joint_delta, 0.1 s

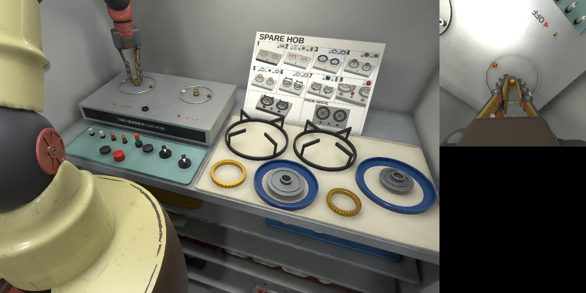R joints -19 43 21 61 1 55 161, 731 240 922, -1 1 -100, -61 79 1, 16. Torso joints 250. Base. Camera -120 -295 1381, 73 17 -66, 22 -98 -1

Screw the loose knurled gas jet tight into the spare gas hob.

R501500500500500501525510 B500500500
